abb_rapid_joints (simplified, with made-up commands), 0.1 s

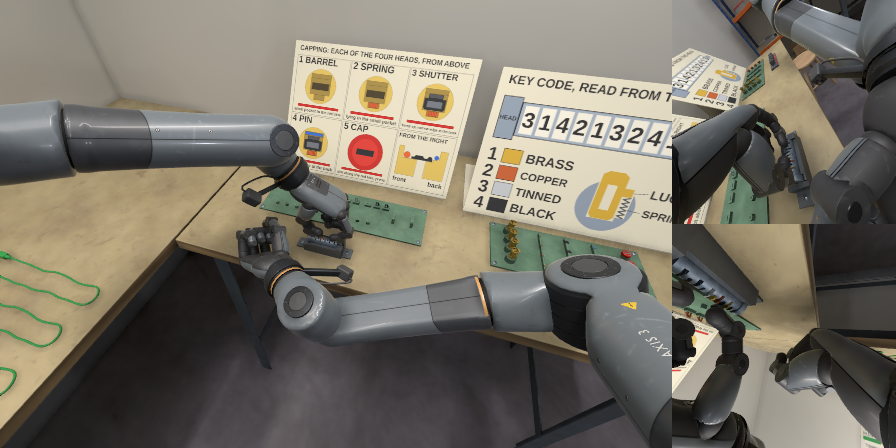R joints 64 25 -95 99 -37 -52 -42, 529 191 918, 81 37 46, 16 61 -78, 0, tips 38 63 102, 25 42 64, 6 40 65, -13 37 59. L joints 87 62 -90 103 126 -46 -51, 542 67 855, 0 0 -100, 4 100 0, 5, tips 17 -31 107, 25 -61 109, 6 -44 75, -13 -40 66. Torso joints 566. Base. Head 6 46. Camera 130 8 1322, 69 7 -72, 10 -99 0
T_ROB_R: MoveAbsJ [63.7,25.0,-94.8,98.6,-37.2,-51.8,-41.9], v10, fine, tool0;
T_ROB_R: g_MoveTo 0.0;
T_ROB_R: Set_thumb [37.7,63.2,102.3];
T_ROB_R: Set_index [24.8,42.4,64.4];
T_ROB_R: Set_middle [5.6,40.3,64.5];
T_ROB_R: Set_ring [-13.0,37.3,59.3];
T_ROB_L: MoveAbsJ [86.9,61.6,-90.1,102.7,125.7,-45.7,-50.6], v10, fine, tool0;
T_ROB_L: g_MoveTo 5.0;
T_ROB_L: Set_thumb [16.9,-31.0,107.4];
T_ROB_L: Set_index [25.2,-61.3,109.1];
T_ROB_L: Set_middle [5.6,-43.6,74.6];
T_ROB_L: Set_ring [-13.1,-40.4,66.3];
Set_torso [566.1];
Set_base [0.0,0.0,0.0];
Set_head [5.7,46.0];

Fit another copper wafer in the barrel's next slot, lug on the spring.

T_ROB_R: Set_thumb [37.0,64.4,101.7];
T_ROB_R: Set_index [24.8,42.0,63.8];
T_ROB_R: Set_middle [5.6,40.4,64.9];
T_ROB_R: Set_ring [-12.7,37.2,59.8];
T_ROB_L: MoveAbsJ [87.1,61.8,-89.9,102.8,125.8,-46.0,-50.4], v10, fine, tool0;
T_ROB_L: g_MoveTo 5.3;
T_ROB_L: Set_thumb [17.0,-30.3,107.4];
T_ROB_L: Set_index [25.4,-61.4,109.1];
T_ROB_L: Set_middle [5.6,-43.7,74.7];
T_ROB_L: Set_ring [-13.3,-40.3,65.8];
Set_base [-0.3,0.0,0.0];
